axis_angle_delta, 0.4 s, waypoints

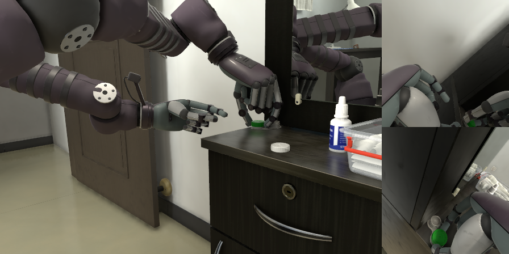R 771 -398 638, 20 0 -98, -1 -100 0, 12, tips 16 23 139, 15 61 140, 7 37 66, -9 36 58, -23 36 52. L 767 -302 643, 10 -99 -12, -99 -10 0, 22, tips 15 -15 140, 15 -69 141, 6 -35 80, -9 -32 70, -22 -32 63. Camera 92 -680 789, 81 54 -21, 55 -84 -4

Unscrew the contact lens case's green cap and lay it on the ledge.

right position: 0.0 0.0 -0.1; rotation: 0.93 0.10 0.36 0.1; gripper: 0.0; thumb: 0.0 1.7 -0.4; index: 0.2 -1.6 -0.5; middle: 0.0 0.0 0.0; ring: 0.0 0.0 0.0; little: 0.0 0.0 0.0
left position: 0.6 -9.1 -1.0; rotation: 0.08 0.12 -0.99 1.1; gripper: 2.2; thumb: 0.0 0.0 0.0; index: 0.0 0.0 0.1; middle: 0.0 0.0 0.0; ring: 0.0 0.0 0.0; little: 0.0 0.0 0.0
